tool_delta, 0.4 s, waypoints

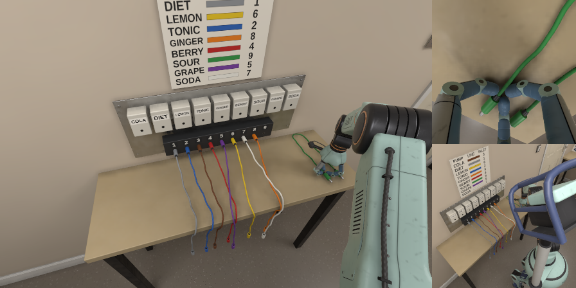R 466 695 543, 0 100 -1, 92 0 38, 13, tips 0 -17 133, 9 5 132, -13 8 133. Base. Camera 1515, 0 69 72, 100 0 0

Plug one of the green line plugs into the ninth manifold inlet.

R500500500500500500496t500500500i494496500m499500500 B500500500
